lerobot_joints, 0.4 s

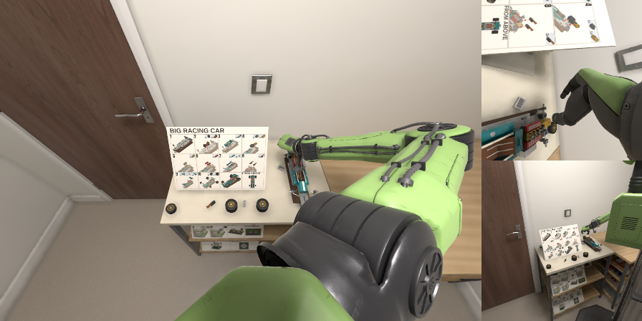R joints -40 80 101 -30 51, 402 -551 141, 13 -52 -84, 98 17 4, 24, tips 15 20 124, 15 73 125, 6 43 74, -10 40 66. Torso joints 809. Base. Head -38 52. Camera 109 -47 757, 48 -38 -79, -61 -79 0
{"j1.pos": -39.7, "j2.pos": 79.9, "j3.pos": 101.0, "j4.pos": -29.6, "j5.pos": 50.9, "grip.pos": 25, "thumb_x.pos": 15.0, "thumb_y.pos": 19.6, "thumb_z.pos": 124.4, "index_x.pos": 15.1, "index_y.pos": 73.4, "index_z.pos": 125.1, "middle_x.pos": 6.1, "middle_y.pos": 43.4, "middle_z.pos": 74.1, "ring_x.pos": -9.8, "ring_y.pos": 40.4, "ring_z.pos": 66.1, "t1.pos": 808.9, "forward.pos": 0.0, "left.pos": 0.0, "turn_left.pos": 0.0, "pan.pos": -37.9, "tilt.pos": 52.1}

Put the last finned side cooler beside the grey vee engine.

{"j1.pos": -43.6, "j2.pos": 84.1, "j3.pos": 100.3, "j4.pos": -20.7, "j5.pos": 50.3, "grip.pos": 25, "thumb_x.pos": 15.2, "thumb_y.pos": 19.6, "thumb_z.pos": 124.4, "index_x.pos": 14.9, "index_y.pos": 73.4, "index_z.pos": 125.1, "middle_x.pos": 6.0, "middle_y.pos": 43.1, "middle_z.pos": 74.0, "ring_x.pos": -9.8, "ring_y.pos": 39.8, "ring_z.pos": 65.6, "t1.pos": 808.9, "forward.pos": 0.0, "left.pos": 0.0, "turn_left.pos": 0.0, "pan.pos": -37.9, "tilt.pos": 52.1}
